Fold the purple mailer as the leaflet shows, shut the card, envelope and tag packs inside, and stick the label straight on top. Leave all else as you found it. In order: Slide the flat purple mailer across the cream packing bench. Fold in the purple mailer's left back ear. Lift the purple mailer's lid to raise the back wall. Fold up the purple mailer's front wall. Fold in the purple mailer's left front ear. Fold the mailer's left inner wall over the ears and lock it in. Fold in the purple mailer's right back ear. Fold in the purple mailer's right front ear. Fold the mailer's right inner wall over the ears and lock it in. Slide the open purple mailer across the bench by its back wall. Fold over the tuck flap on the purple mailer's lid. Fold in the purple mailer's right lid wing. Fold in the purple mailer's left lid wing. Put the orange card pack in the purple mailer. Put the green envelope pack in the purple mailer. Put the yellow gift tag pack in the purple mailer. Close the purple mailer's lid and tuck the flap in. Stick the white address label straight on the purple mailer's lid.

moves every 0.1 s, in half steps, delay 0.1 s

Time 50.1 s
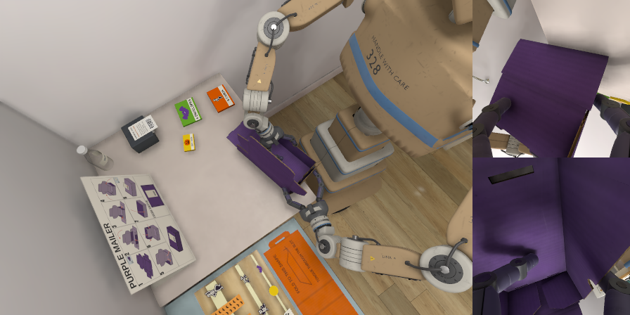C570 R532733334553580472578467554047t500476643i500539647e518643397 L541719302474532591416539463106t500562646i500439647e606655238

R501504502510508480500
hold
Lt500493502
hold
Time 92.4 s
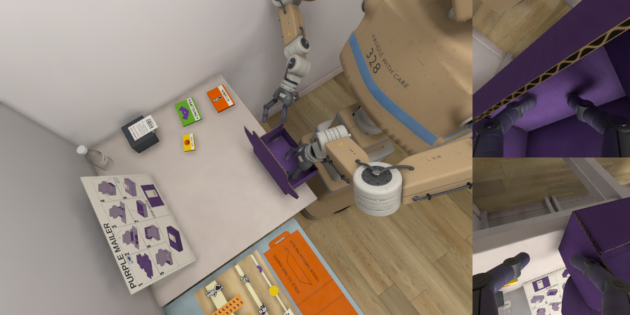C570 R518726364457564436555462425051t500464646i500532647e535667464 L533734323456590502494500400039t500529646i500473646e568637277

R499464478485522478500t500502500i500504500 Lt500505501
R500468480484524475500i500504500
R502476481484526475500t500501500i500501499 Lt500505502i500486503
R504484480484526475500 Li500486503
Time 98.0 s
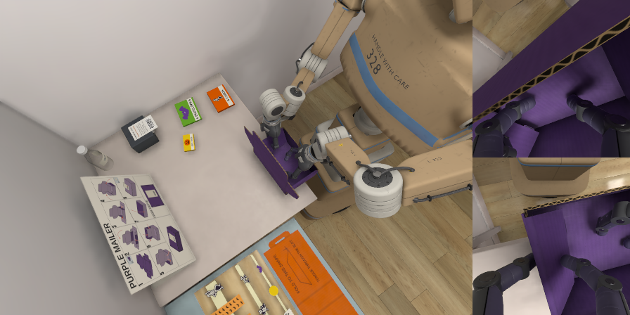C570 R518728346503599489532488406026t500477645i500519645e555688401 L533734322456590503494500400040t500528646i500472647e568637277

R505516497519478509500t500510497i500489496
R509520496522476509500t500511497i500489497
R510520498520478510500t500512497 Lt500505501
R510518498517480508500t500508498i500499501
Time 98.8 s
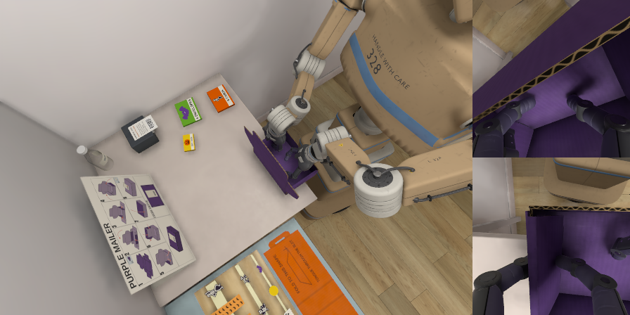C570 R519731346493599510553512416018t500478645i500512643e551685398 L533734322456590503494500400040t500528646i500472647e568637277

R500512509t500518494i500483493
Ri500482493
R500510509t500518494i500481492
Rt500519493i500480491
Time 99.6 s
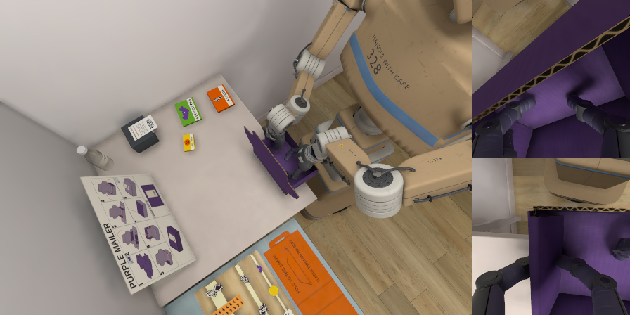C570 R518731346493599509553511416016t500480645i500513643e551686399 L533734322456590503494500400040t500528646i500472647e568637277

Rt500521491i500474487
Rt500522491i500473486
Rt500523490i500472485
hold
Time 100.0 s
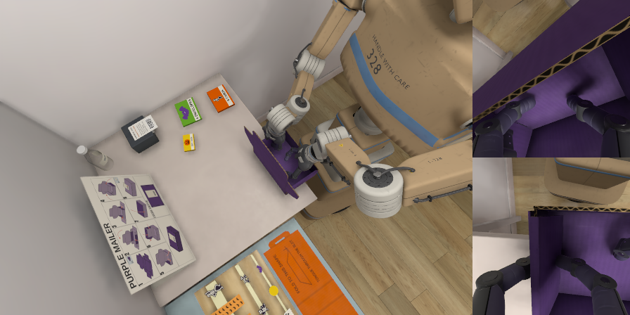C570 R518731346493599509553511416015t500480645i500512643e551686399 L533734322456590503494500400040t500528646i500472647e568637277

Rt500523490i500474485
hold
Rt500524489i500477487
R502498499500500500500t500525489i500477486 Li500483502
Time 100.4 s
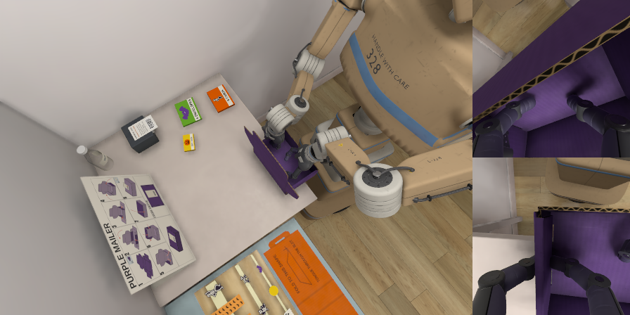C570 R518732347493599510553512416002t500485643i500503640e551686399 L533734322456590503494500400040t500528646i500472647e568637276

Rt500525488i500476485
Ri500474483 Lt500504500
hold
R502498499500500500500 Lt500504501
hold
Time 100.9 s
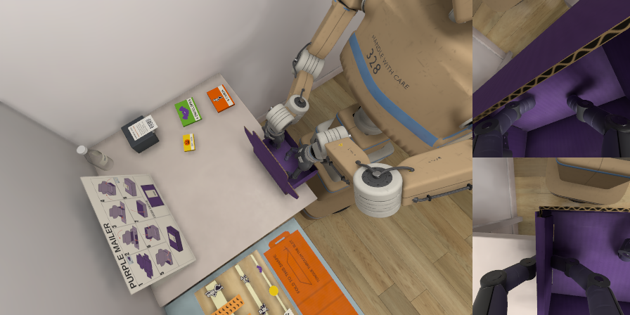C570 R518732347493599510553512416002t500486644i500504641e551686399 L533734322456590503494500400040t500528645i500472646e568637277

hold
Li500484503
R503498501500500500500
Li500484504
R502498499
hold
Lt500504502
Rt500514494i500484491
Rt500501499i500498499
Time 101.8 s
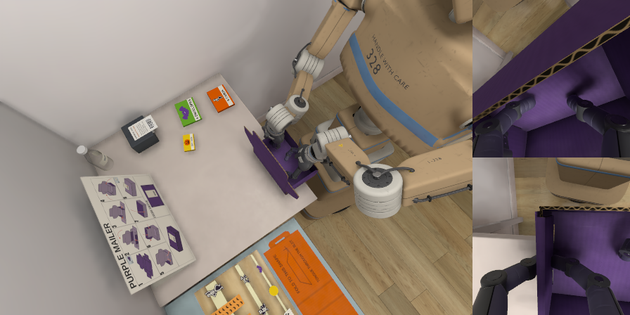C570 R518731348493599511552513416002t500486644i500505642e551686399 L533734322456590503494500400040t500528646i500472647e568637276

Rt500498500i500502500 Li500484503
Rt500497500i500504500
Rt500492501i500512502 Lt500505501
Rt500489501i500517503
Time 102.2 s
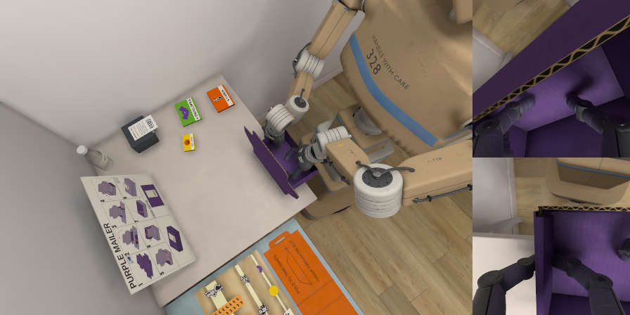C570 R518731347493599510552513416009t500482644i500508642e551686399 L533734322456590503494500400040t500528646i500472647e568637277

Rt500491501i500514503
Rt500498501i500509502
Rt500501501i500504502 Li500485503
hold
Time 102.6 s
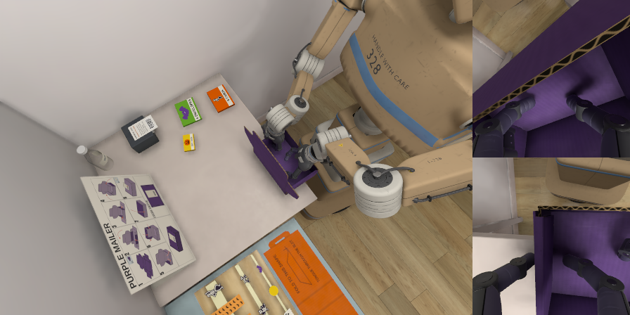C570 R518731347493599510553513416033t500474645i500523645e551686399 L533734322456590503494500400040t500528646i500472647e568637277

hold
R501498502i500501500
hold
Lt500505500
hold
R500498504500498500500
hold
R501500502500498500500 Lt500502501
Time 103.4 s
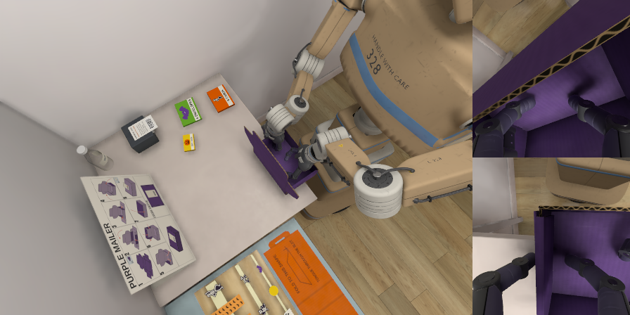C570 R518731348493599510553513416034t500475646i500525646e551686399 L533734322456590503494501400042t500530646i500472647e568637276

hold
Lt500501501i500485502
R501494502t500498500i500501500
R503474501495500498500
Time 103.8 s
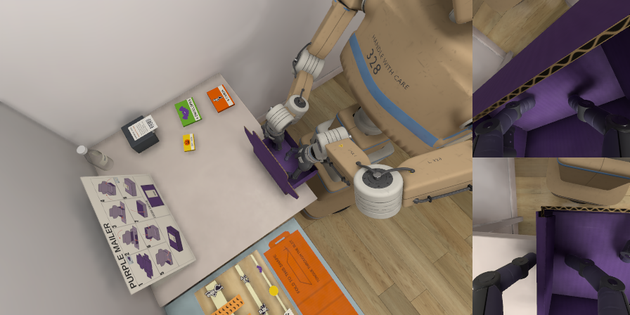C570 R518732348493599511554513417034t500475646i500525646e551686399 L533734322456590503494501400042t500530646i500471647e568637276

R504462500491500495500e513508500 Lt500501501
R503474501e519508498
Li500487503
hold
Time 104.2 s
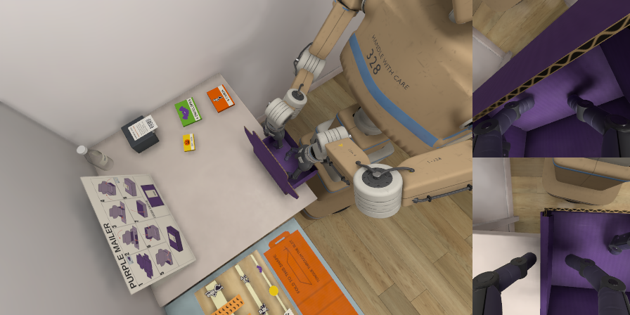C570 R518727348495600507554508416036t500473646i500526647e553687400 L533734322456590502495500400042t500529646i500470646e568637277

hold
Rt500499500i500502500 L509514505i500488503
L510514506t500501501
L510514506500502496500i500488503
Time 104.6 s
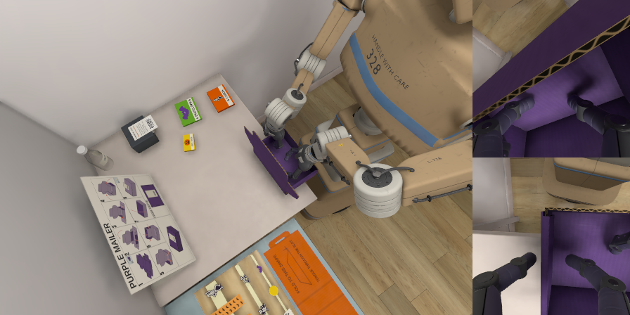C570 R518727347495600507554508416038t500472646i500527647e553687400 L533734322456590502495500400042t500529646i500471647e568637277

Li500488503
hold
Lt500499500
hold
L511514504
Li500488502
Lt500498499
hold
Li500489502
L511514504t500497500
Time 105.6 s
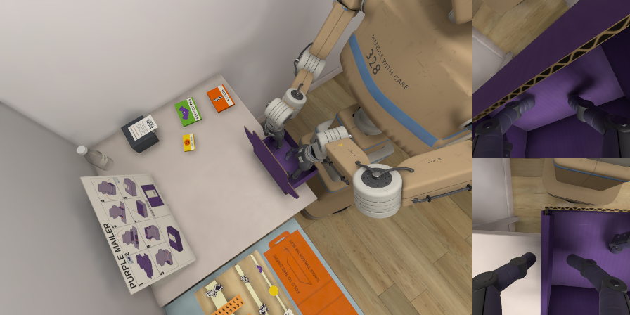C570 R518727347495600507554508416039t500472646i500528647e553687400 L533734322456590503494500400042t500530646i500471647e568637277

R501496502499500503500
R501492502490500511500
R501484502481500520500
R502476504476498524500 Li500490502
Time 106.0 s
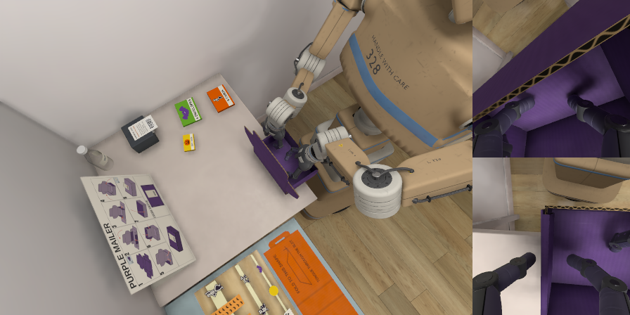C570 R518726347492600504554508416039t500472646i500528647e553688402 L533734322456590503494500400042t500529646i500471647e568637277

R502470504475498527500 Lt500497500
R502464504475498527500 Li500491502
R501462506476498524500
R493468514482500517500
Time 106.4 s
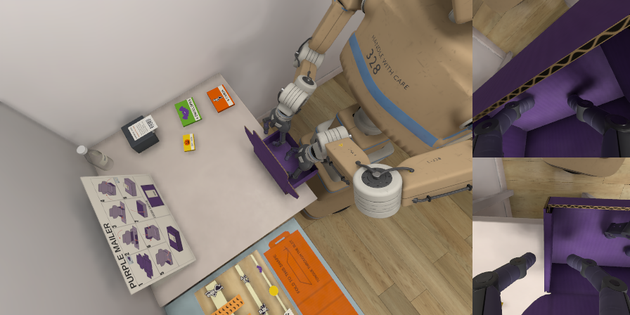C570 R517720347473595487554503416039t500472646i500528647e554692413 L533734322456590503494500400042t500529646i500471647e568637277

R486478522488500512500
R480492527 Li500492503
R479502525
R486510518500500500500 Lt500496500
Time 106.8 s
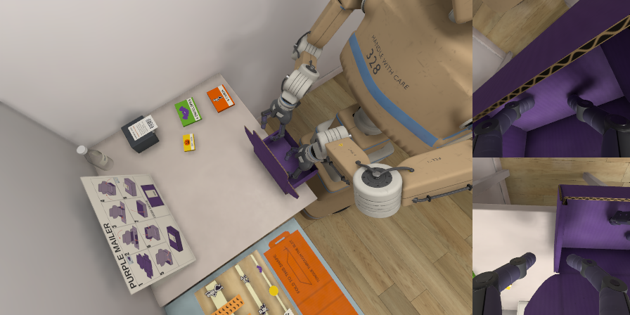C570 R514716351464591477554500416039t500472646i500528647e554693421 L533734322456590503494500400042t500529646i500471647e568637277

R494514510 Li500492502
R498514505
R501512502 Lt500496499
R501516502
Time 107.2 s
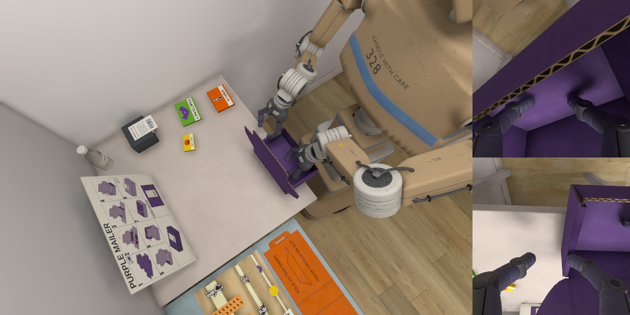C570 R512718354464591477554500416039t500472646i500528646e556694423 L533734322456590503494500400042t500529646i500471647e568637277

R501518502 Lt500496499
R502518504
R500518504i500501503 Li500493502
Lt500498500
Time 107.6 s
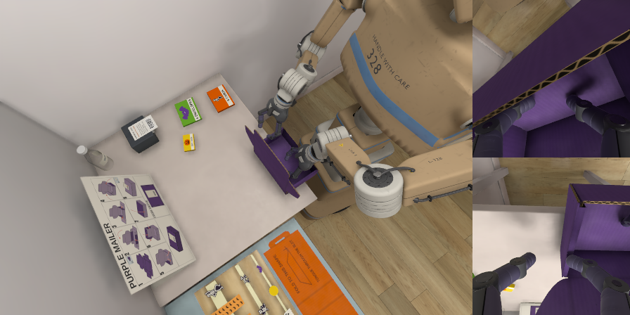C570 R512719353464590475554499416038t500472646i500527644e557694423 L533734322456590503494501400040t500528646i500471647e568637277

Ri500502504
hold
R502520504i500502505
R501524502
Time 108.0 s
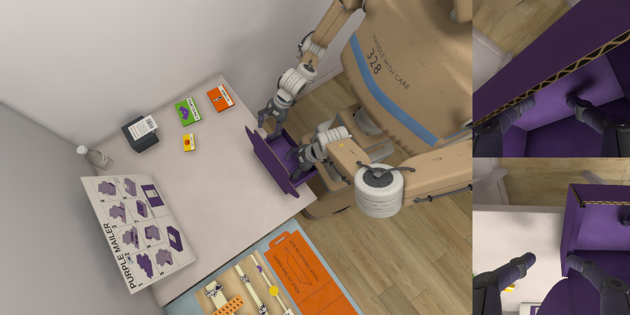C570 R512719353465590475554498416039t500472646i500527645e558694423 L533734322456590503494501400040t500528646i500471647e568637276

R501526502i500503505 Lt500499500
R501530502
Ri500506505
hold
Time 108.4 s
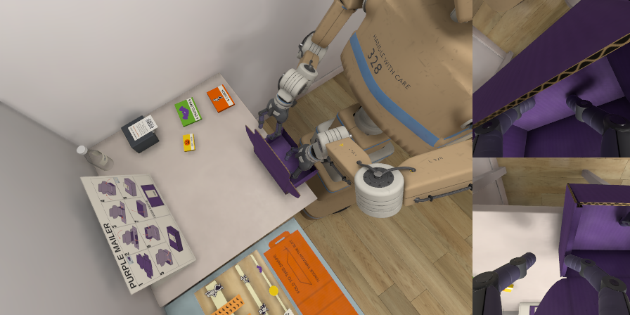C570 R513719352464590474554497416036t500472646i500524645e558694423 L533734322456590503494501400040t500528646i500471647e568637277

Ri500509506 Li500494502
hold
R499526507i500510506 L510514502t500502500i500491501
R493508512506500504500i500511506 Lt500503500
R485490520503500507500i500512506 L512510501498500496500i500490501
R470482530497502517500i500510504 L509504500498498496500t500503501
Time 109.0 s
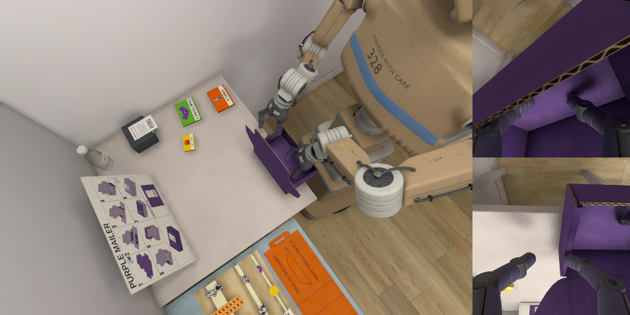C570 R512718353464590474554497416038t500472646i500526647e558695423 L533734323456590503494501400042t500529645i500470646e568637277

R458478537490502525500t500498500i500507501 L506496499501496497500t500503501
R453474536485500529500i500498497 L501488497507490497500t500501500i500497501
R449474524483500530500t500498500i500495496 L493484494513482494500t500496499i500507499
R444472513483500530500t500496500i500496496 L487486491517476494500t500490498i500518497
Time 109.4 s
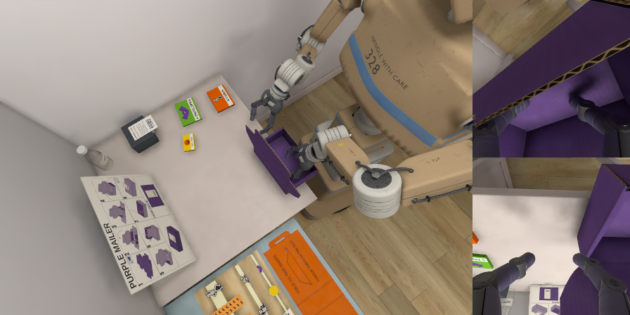C570 R503714360452582468554499416049t500470646i500536650e559695433 L534733323457590503498503400052t500531646i500463647e568637276

R443470505482500528500t500495500i500501498 L483492488522472494500t500501500i500505499
R439472502482502528500t500495500i500504499e564516457 L481494489523468493500
R440472504484502527500t500495500i500505500e556512454 L482494491523468493500t500506501
R446474503487498528500t500496500i500504500e533506467 L482494491523470493500
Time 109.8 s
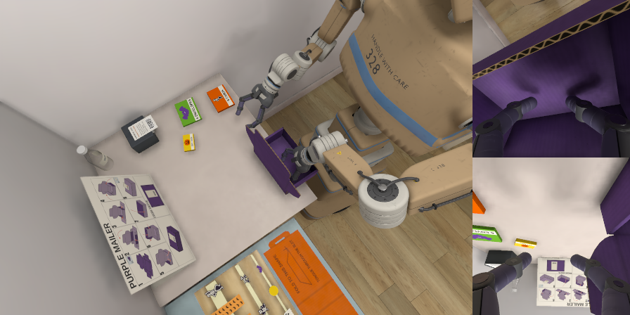C570 R491708361437566459554499416051t500466646i500534647e570698430 L530732321461592508518517403040t500529645i500473646e570637270

R456474501488494526500t500496500i500504500e513502485 L482494491523470493500
R471474496495486522500e496498500 L480494490522470494500
R487472491501478522500t500497500i500503500 L480494490520472495500
R499474487507472519500 L478496486516478497500
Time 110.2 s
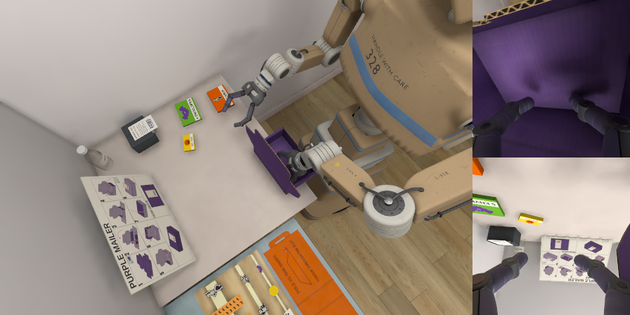C570 R481703361429551451558503419060t500461646i500538647e574698426 L526731319463592515540530413044t500531646i500470646e572639265

R504476485510468517500t500498500i500502500 L473496484513486499500
R507476486510468517500 L468498480506494499500
R507476486510468517500t500498500i500502500 L465498477
R507474486512466516500 L464498475
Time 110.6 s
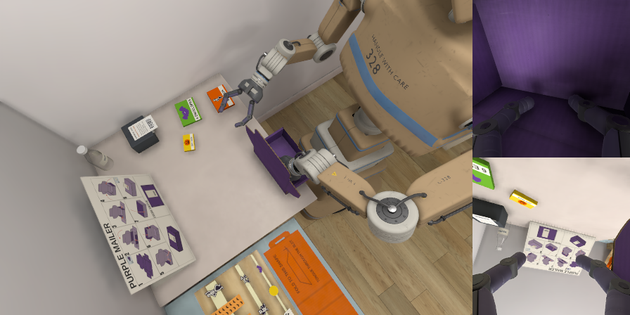C570 R481698358434545440572517433064t500459646i500540647e567697431 L520730316463591519550537422044t500531646i500470646e574641263

R505474487512466516500t500498500i500502500 L464498475e494492510
R505474487512468516500i500502500 L464498475
R506474484511468515500t500498500i500502500e445478510 L466496474
R508476483511468515500i500502500 L467498476i500499501
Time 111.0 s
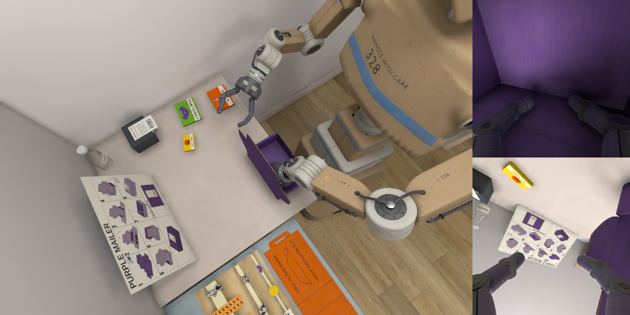C570 R482693355444543429583532454068t500457646i500542647e556693436 L512731310463591519550537421044t500531646i500470646e573639264

R506474484510466517500t500498500i500502500 L469498477498500501500
R506472484510466517500 L481498483495506503500
R507474486512468516500t500498500i500502500 L493498490488514503500t500499500i500502500
R506476484512468516500 L509498500485520505500i500501499
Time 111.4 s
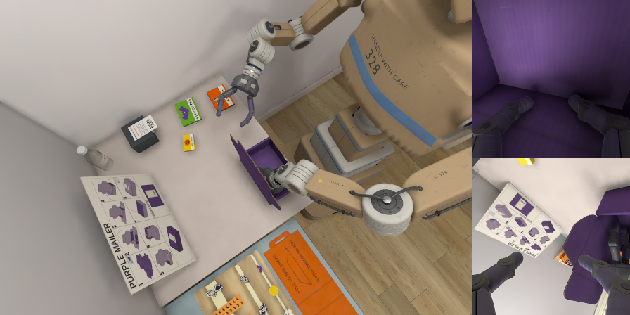C570 R483688351457543421587544477072t500455646i500544647e545687438 L505731306463591518548536420045t500531646i500469647e572639267

R507476481512468516500t500498500i500502500 L521500508479526508500i500502499
R505478478510468517500i500502500 L531502510477530507500i500501500
R506482475510468517500t500498500i500503500e450458497 L532500512477530507500i500501500
R507486472512468516500i500502500e449454495 L530500512477530507500t500496499i500506499
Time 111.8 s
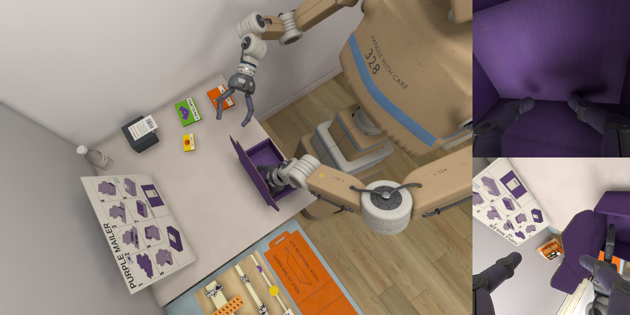C570 R484684347470545416583556500076t500453646i500545647e536681438 L508731307461591512532525409043t500530646i500471646e571637268

R506488471512468516500t500498500i500502500e451452490 L530500512477530507500t500501500i500501500
R505488469512468516500e454450486 L530500512477530507500t500497499i500505499
R507488468510468517500t500498500i500502500e455446484 L529502511478528506500t500501501i500498501
R508488470510468517500e458444480 L524508509482522504500
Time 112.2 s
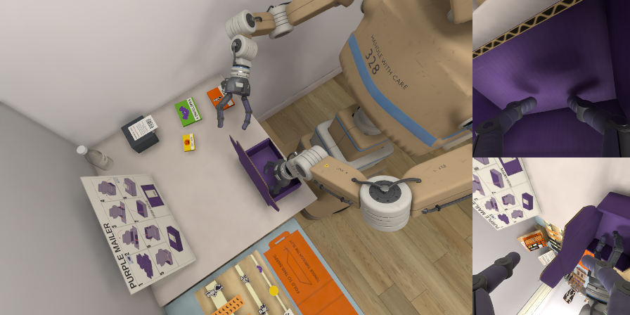C570 R485682341484550415573564524080t500451646i500547647e526671437 L514732309459591505510510401039t500529645i500474646e570635270

R506488471513468518500t500498500i500502500e459442475 L519512507486518502500
R505488469512470516500t500499500e463444464 L512518501
R507488468512468516500t500498500i500502500e468442460 L507518501498504501500
R507488468512468516500t500499500i500502500e471438458 L505516497
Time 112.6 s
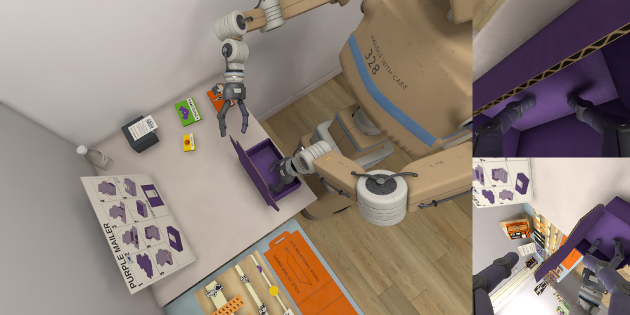C570 R486680335497556417556569545083t500449646i500549647e518659432 L517734311457590501497500400040t500529646i500473646e569635272

R505490469510470517500t500498500i500503500e471434458
R505490469510468517500i500502500e478434453 Li500499501
R506488466512468516500t500498500i500502500e483426444
R508488465512468516500e488424437 Li500499501
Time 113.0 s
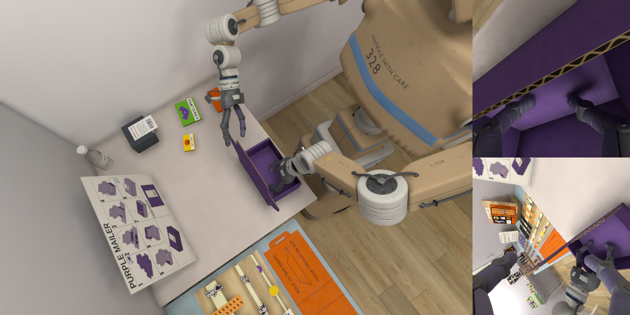C570 R487679329509562422535571561087t500448646i500552647e512646424 L517734311456590501496500400040t500529646i500472646e569635272

R506488471512472516500e496428440
R503490483508482512500
hold
Li500499502
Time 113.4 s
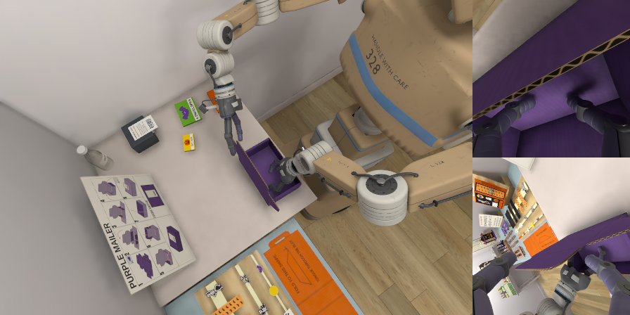C570 R488677323516569430515569571089t500447646i500552647e511633413 L517734310456590501496500400040t500528646i500472646e569635272

hold
hold
R504498498 Lt500500501
R505498497
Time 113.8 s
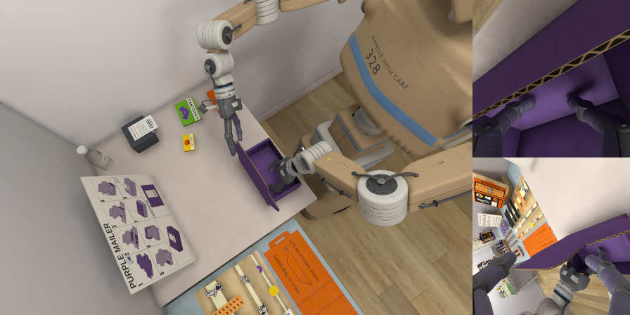C570 R488677323516570430515569571089t500447646i500552647e511633413 L517734310456590502496500400040t500529646i500472646e569635272

R505498497 Li500498502
hold
hold
R517520490500504500500
R531542481500506500500
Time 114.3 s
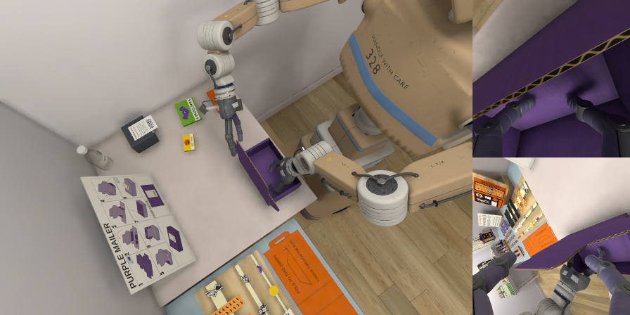C570 R488677323516570430515569571089t500447646i500552647e511633413 L517734310456590502496500400040t500529646i500472646e569635272

R533548476499504503500
R522538476498500505500 Lt500501501
R512526483497490512500
R506510493498482519500
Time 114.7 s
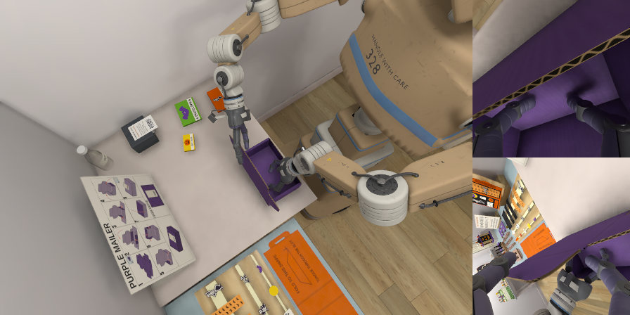C570 R493686318513569429515569571089t500447646i500552647e512641413 L517734310456590502496500400040t500529646i500472646e569635272

R503500501496478524500
R501494506494476525500 Li500497502
R502492508495474527500
R507494510497474526500
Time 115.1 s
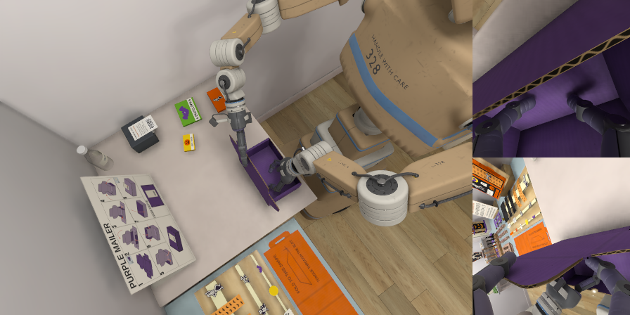C570 R493687318513569429494572569089t500447646i500552647e512641414 L517734310456590502496500400040t500529646i500472646e569635272

R511496510497476526500
R512498512495474527500 Lt500501500
R512502512495474527500
R511506510495474527500i500501500
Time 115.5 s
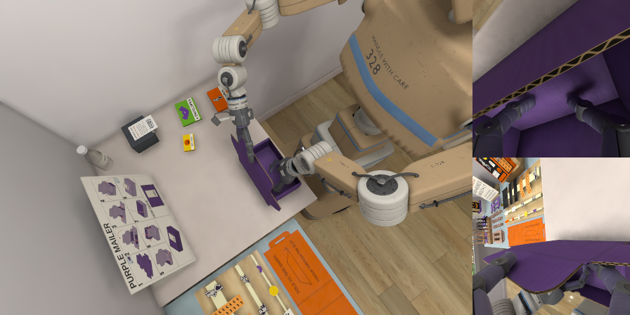C570 R495687320513570429468570564089t500446646i500552647e511640417 L517734310456590502496500400040t500529646i500472647e569635272

R509516509495474527500i500502500
R509526509495476527500i500504499
R504536505496484520500t500503500 Li500496502
R500546500t500505501i500508500
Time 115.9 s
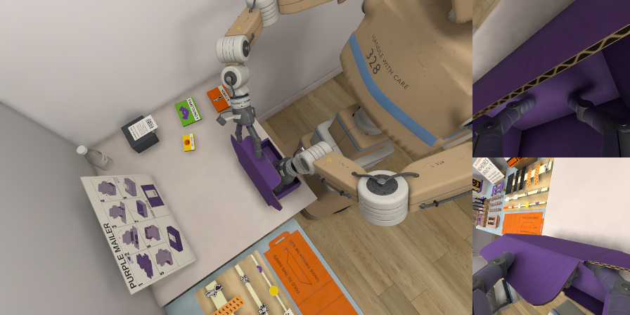C570 R497690322513569429447566554088t500443646i500547647e511642420 L517734311456590502497500400040t500529646i500473647e569635272

R493546494503504496500t500508501i500509500
R491540491507516486500t500510502i500507500 Li500495502
R490532489508524479500t500512502i500501500 Lt500500501
R491526491509526476500t500512502i500498500
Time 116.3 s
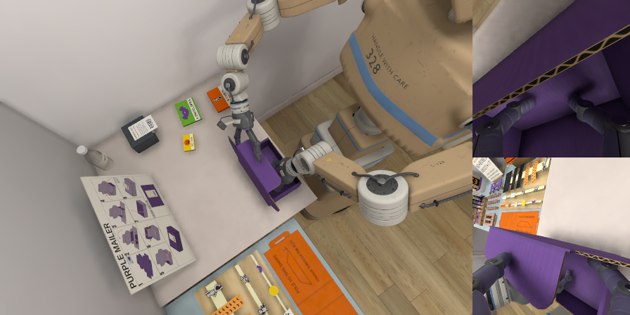C570 R496697321514569428449567554099t500440645i500556647e512645419 L517734311456590502497501400040t500529646i500473647e569635272

R494524492508526474500t500512501i500497500
R495522494506526475500t500512501
R498516496506518484500t500512501
Rt500512500
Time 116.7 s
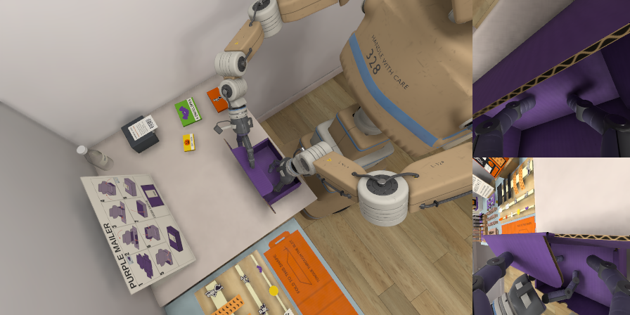C570 R495701319514568428472572563094t500444646i500554647e513648416 L517734310456590502497500400040t500528646i500472647e569635272

Rt500512500
Rt500512500
Li500495501
R500504504 Lt500502500
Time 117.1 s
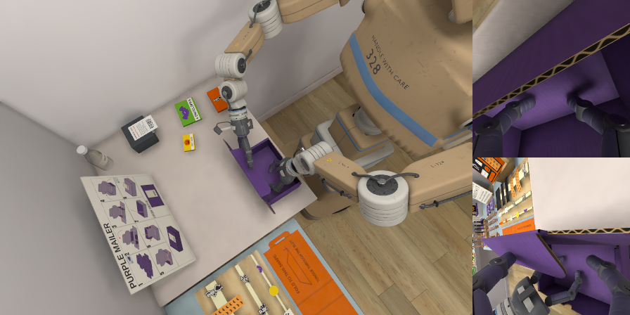C570 R494702319513569429475572565090t500447646i500554647e514648415 L517734310456590502497500400040t500528646i500472647e569635272

hold
R503504507
R522504523 Lt500502501
R544504541t500508501
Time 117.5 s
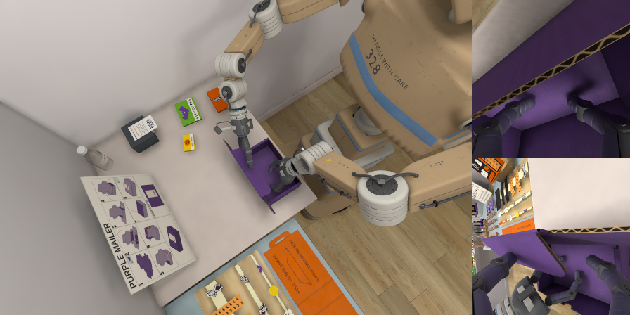C570 R495702319513569429475572565089t500448646i500554647e514648416 L517734310456590502497500400041t500528646i500472646e569635272

R554500554 Li500496502
R558496561t500504501
R553494566501502497500t500501500
R547492566500504496500t500499500i500499500 Lt500502501
